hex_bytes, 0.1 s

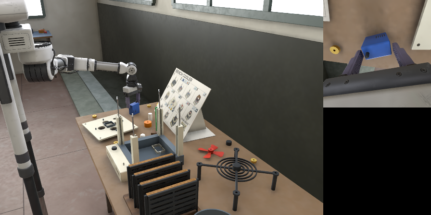R -187 664 1601, -1 100 0, -66 0 -75, 71. Base. Camera 725, -1 40 92, 100 2 0

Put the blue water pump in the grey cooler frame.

8027FE805800800800907800800800
